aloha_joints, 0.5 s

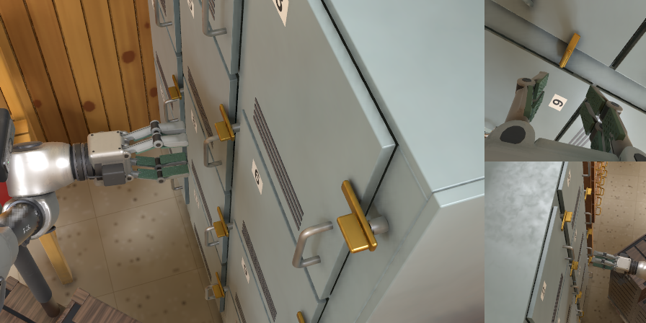R joints -115 6 133 -99 80 38, 270 442 1246, 79 62 -3, -9 17 98, 64. Camera 609 -73 2215, -20 48 -85, 89 45 4
[-2.008, 0.104, 2.319, -1.722, 1.396, 0.667, 0.57]

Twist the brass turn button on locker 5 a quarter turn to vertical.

[-2.005, 0.106, 2.317, -1.751, 1.390, 0.687, 0.23]
